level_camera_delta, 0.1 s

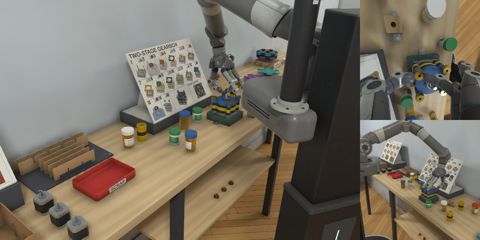R 211 537 1406, 17 97 -17, 69 -24 -68, 18, tips 0 -23 158, 30 100 175, 0 18 160, -30 98 175. Base. Camera 647, 1 44 90, 100 -1 0

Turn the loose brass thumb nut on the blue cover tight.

R501501499500555500485t500506497i500500500m500492496r500499500 B500500500
